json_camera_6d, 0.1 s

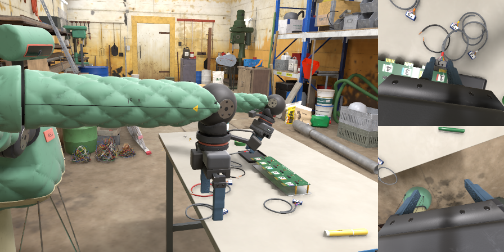R 47 160 676, -2 97 25, 16 25 -96, 110. L 261 96 1321, -46 88 11, -24 -25 94, 29. Camera 507, 2 -97 -25
{"right": {"position": [0.047, 0.160, 0.676], "rotation": [0.987, -0.020, 0.156, 0.156, 0.248, -0.956], "gripper": 0.110}, "left": {"position": [0.261, 0.096, 1.321], "rotation": [-0.857, -0.401, -0.323, -0.239, -0.246, 0.939], "gripper": 0.029}}

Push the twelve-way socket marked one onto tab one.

{"right": {"position": [0.048, 0.161, 0.676], "rotation": [0.987, -0.020, 0.156, 0.157, 0.248, -0.956], "gripper": 0.110}, "left": {"position": [0.259, 0.124, 1.340], "rotation": [-0.858, -0.401, -0.320, -0.236, -0.247, 0.940], "gripper": 0.000}}
